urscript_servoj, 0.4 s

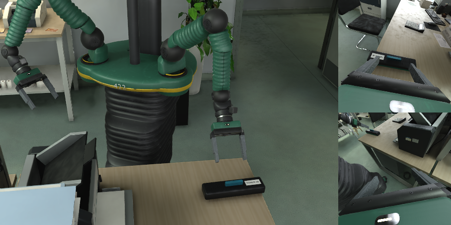R joints 49 30 3 122 46 64 27, 376 -280 218, 25 70 -67, 95 -31 3, 110. L joints 57 45 -5 135 144 52 5, 372 539 116, 68 35 -64, 46 -89 0, 99. Torso joints 647. Base. Camera 1580 685 1086, -80 -27 -54, -32 95 1
servoj([0.8581, 0.5192, 0.0460, 2.1225, 0.8003, 1.1165, 0.4700]) # right
rq_move(0) # right
servoj([0.9905, 0.7772, -0.0937, 2.3519, 2.5060, 0.8997, 0.0834]) # left
rq_move(26) # left
set_torso([0.647])
set_base([0.000, 0.000, 0.0000])

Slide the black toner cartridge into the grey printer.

servoj([0.9830, 0.7873, -0.0948, 2.3435, 2.5387, 0.8984, 0.0847]) # left
set_base([0.000, 0.000, -0.0001])
